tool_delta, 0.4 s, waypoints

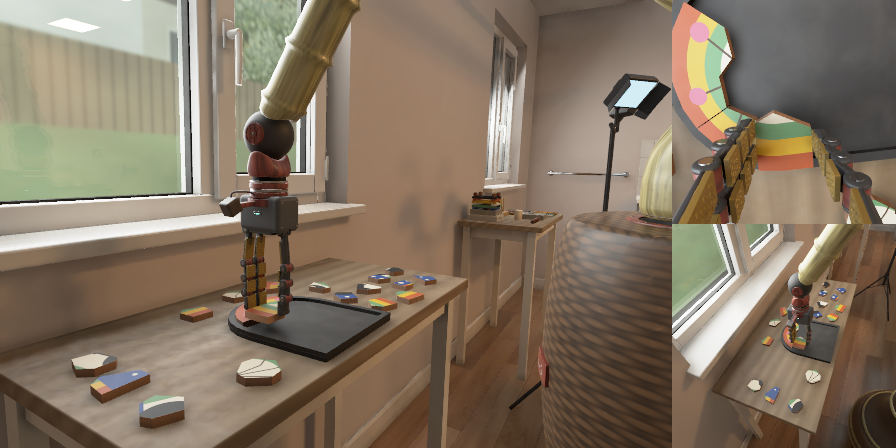R -110 231 747, 0 100 0, 81 0 -59, 53. Camera 289, 0 13 99, 100 -2 0

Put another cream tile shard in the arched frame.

R500500506500500499494
